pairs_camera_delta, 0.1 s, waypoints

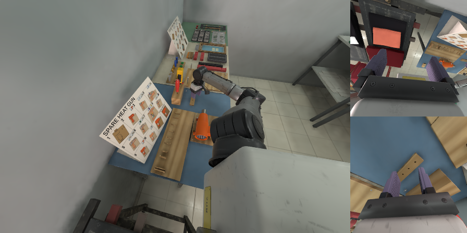R 153 -162 870, -3 63 77, -77 48 -42, 44. L -310 228 93, 0 56 83, 17 -82 55, 94. Base. Head -80 56. Camera 1563, 0 -56 -83

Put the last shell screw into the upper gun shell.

R: position x=-8 y=-36 z=+40 rotation rx=+0.2 ry=-9.6 rz=-10.7 | L: position x=+0 y=+0 z=+0 | base forward=+0 left=+0 turn_left=+0.0 | head pan=+0.0 tilt=+0.9
